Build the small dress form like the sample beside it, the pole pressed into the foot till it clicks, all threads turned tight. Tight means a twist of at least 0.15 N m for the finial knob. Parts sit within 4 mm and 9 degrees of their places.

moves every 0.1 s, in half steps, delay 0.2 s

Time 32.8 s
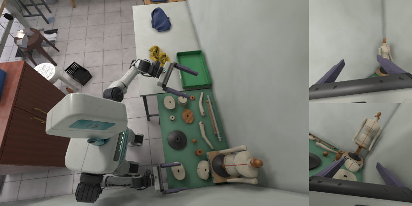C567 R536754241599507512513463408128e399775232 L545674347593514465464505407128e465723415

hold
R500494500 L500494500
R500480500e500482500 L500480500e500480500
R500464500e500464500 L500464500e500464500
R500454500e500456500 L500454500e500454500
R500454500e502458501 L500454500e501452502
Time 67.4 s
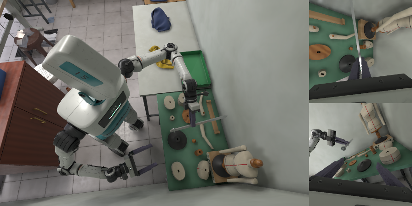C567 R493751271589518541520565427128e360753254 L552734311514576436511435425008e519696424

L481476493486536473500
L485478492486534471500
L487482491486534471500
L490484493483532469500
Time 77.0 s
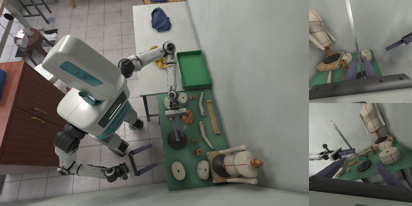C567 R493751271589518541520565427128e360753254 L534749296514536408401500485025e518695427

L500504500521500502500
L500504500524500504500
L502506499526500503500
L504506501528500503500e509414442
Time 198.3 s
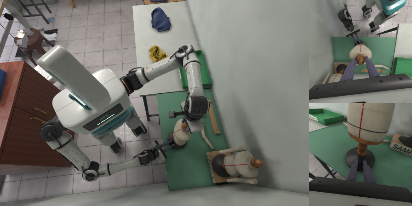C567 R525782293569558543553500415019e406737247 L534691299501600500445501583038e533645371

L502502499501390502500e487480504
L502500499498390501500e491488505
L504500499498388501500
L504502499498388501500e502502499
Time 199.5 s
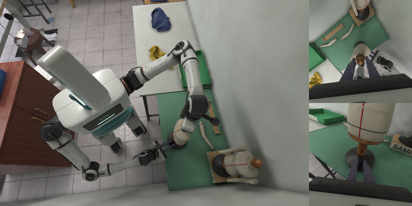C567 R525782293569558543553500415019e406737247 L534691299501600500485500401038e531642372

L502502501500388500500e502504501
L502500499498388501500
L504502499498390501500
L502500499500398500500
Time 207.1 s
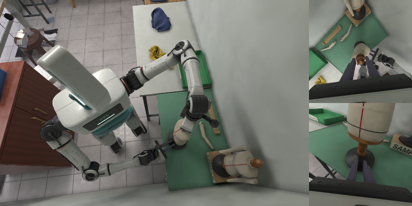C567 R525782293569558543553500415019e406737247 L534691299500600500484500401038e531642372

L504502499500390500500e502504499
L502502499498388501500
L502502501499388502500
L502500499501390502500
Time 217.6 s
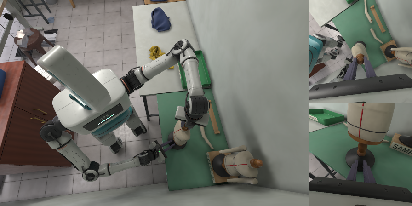C567 R525782293569558543553500415019e406737247 L534691299501600500596499472026e529640372

L502502501500610500500
L504502501500610500500e512514497
L504502501502610499500
L504502501502610499500
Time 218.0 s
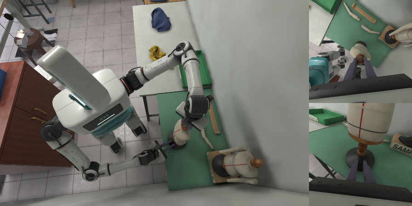C567 R525782293569558543553500415019e406737247 L534691299501600499559499419026e532644372

L504502501502610499500
L504502501502610499500e507512496
L504502501502612499500
L504502499501612498500
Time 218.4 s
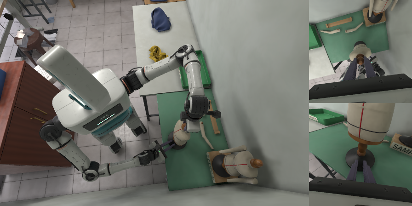C567 R525782293569558543553500415019e406737247 L534691299500600499480499402026e535648371

L504502499501610498500
L504502499501610498500e505508495
L504502499502612499500
L504502499502612499500e499500498
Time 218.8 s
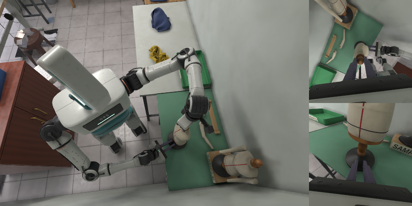C567 R525782293569558543553500415019e406737247 L534691299500600499409500459026e536651369

L504502499499610498500e499496502
L502502499499610498500
L502502499499612498500e498498501
L502502499499612498500
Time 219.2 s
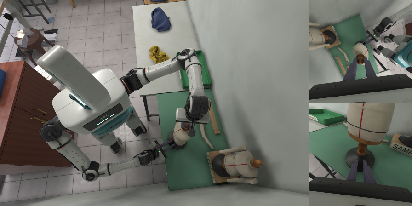C567 R525782293569558543553500415019e406737247 L534691299500600500408500540026e537652369

L502502499499610498500e502504499
L502502499500610500500e498494501
L502502499500612500500
L502502499499612498500e501504498
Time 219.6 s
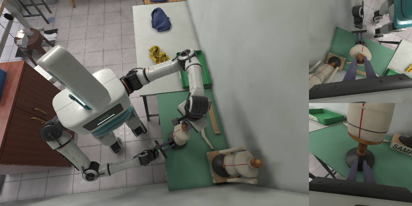C567 R525782293569558543553500415019e406737247 L534691299500600500458500591026e537651369

L502502499499610498500e496494501
L502502499502610499500
L502502499502612499500e503506497
L502502501502612499500
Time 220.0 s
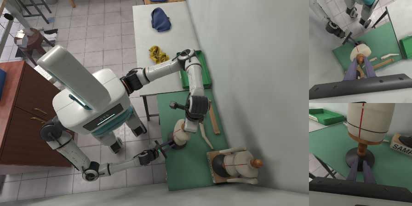C567 R525782293569558543553500415019e406737247 L534691299500600499539500592026e537652369

L502502501502610499500
L502500501501602498500e505508495
L502500501501566498500
hold
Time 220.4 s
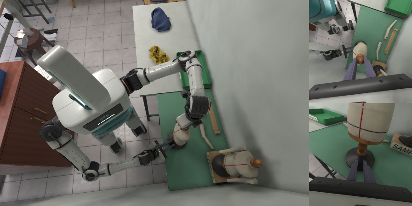C567 R525782293569558544553500415019e406737247 L534691299500600499597500525026e538654368

hold
hold
L502500501500500500512
hold
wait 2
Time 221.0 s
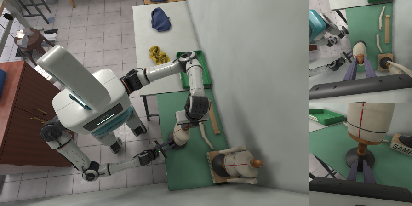C567 R525782293569558544553500415019e406737247 L534691299500600499599500514026e538654368

hold
hold
L501502498500476500500
L502502499500430500500
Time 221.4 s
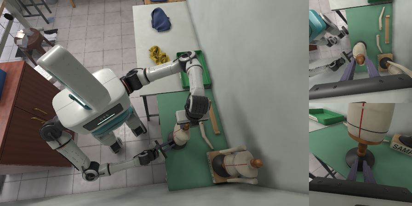C567 R525782293569558543553500415019e406737247 L534691299500600500599500514038e538654368

L502502499500400500500e491484507
L502502499500390500500e485470513
L502500499498390501500
L502500499498390501500e488480510
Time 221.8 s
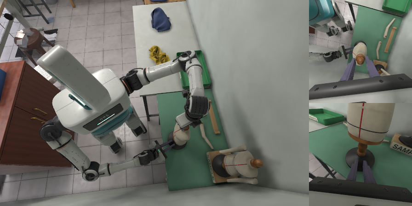C567 R525782293569558543553500415019e406737247 L534691299501600500577500564038e536651369

L504502499499388502500
L504502499499388502500
L502502499501390502500e489484505
L502500499500390500500
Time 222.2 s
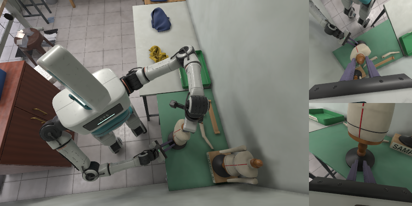C567 R525782293569558543553500415019e406737247 L534691299500600499494501600038e535648371

L502500499500388500500
L502502501498390501500
L502502499498390501500
L502502499498388501500
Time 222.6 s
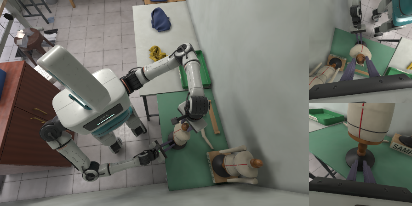C567 R525782293569558543553500415019e406737247 L534691299501600500422501563038e532644372

L502500499500388500500
L502500499501390502500
L504502499498390501500e498498501
L502502499498390501500
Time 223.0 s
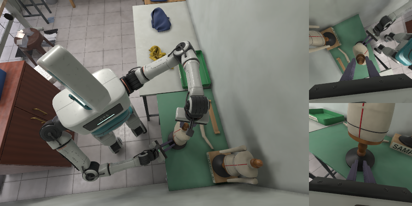C567 R525782293569558543553500415019e406737247 L534691299501600500401500484038e531642372

L502502501500390500500e504504499
L502500499500388500500
L502502499499388502500e502502499
L502502499498390501500
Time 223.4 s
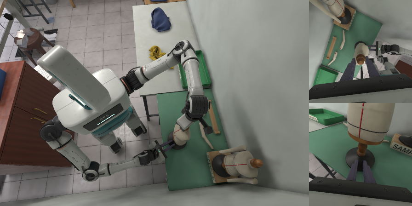C567 R525782293569558543553500415019e406737247 L534691299501600500437500422038e531642372

L504502501500390500500e502504499
L502500499500390500500
L502502499501388502500e502502499
L502502499499388502500
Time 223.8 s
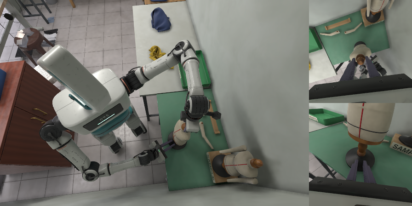C567 R525782293569558543553500415019e406737247 L534691299501600500515500401038e531642372

L502502499498390501500
L502500499500390500500
L502500499500414500500
L502502499500458500500
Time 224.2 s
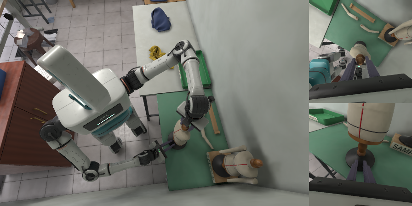C567 R525782293569558543553500415019e406737247 L534691299501600499584499445038e529640373

hold
hold
L502500499501500502479
hold
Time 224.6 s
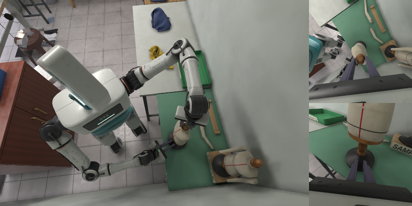C567 R525782293569558543553500415019e406737247 L534691299501600500596499472038e529639373

hold
hold
hold
hold
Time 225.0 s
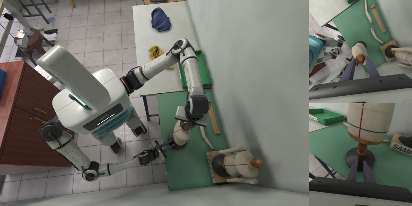C567 R525782293569558543553500415019e406737247 L534691299500600500596500472027e529639372

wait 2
L502502499500548500500
L502502499500594500500
L504502499500610500500
L502502499500610500500e510514497
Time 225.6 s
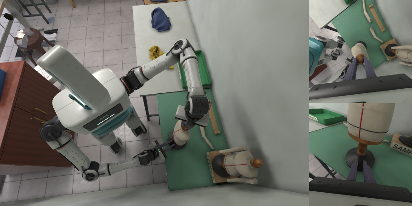C567 R525782293569558543553500415019e406737247 L534691299500600500586500449026e530642372

L502502499499610498500
L502502499499612498500
L502502499500612500500
L502502499500612500500e509514495
